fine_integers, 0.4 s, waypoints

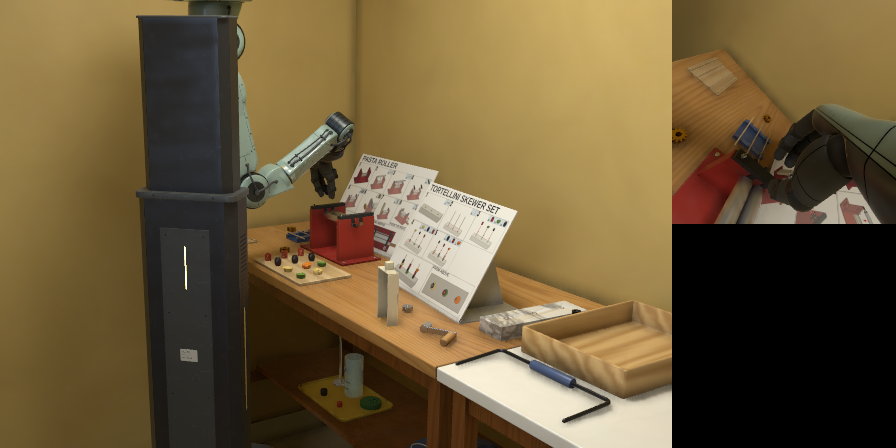R 480 -201 1025, 19 -14 -97, 73 68 5, 26, tips 19 34 148, 30 79 150, 9 79 150, -13 49 79. Base. Camera -2002 -795 1523, 95 22 -23, 22 -97 1
47965,-20138,102467,11718,26547,-781,2626,1931,3367,14828,3046,7891,15007,869,7915,14963,-1336,4860,7948,0,0,0

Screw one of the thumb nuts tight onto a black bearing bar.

45227,-28454,104417,16991,23973,-984,3359,1931,2917,14828,3046,8341,15007,769,8315,14963,-1334,4861,7959,-16,0,0
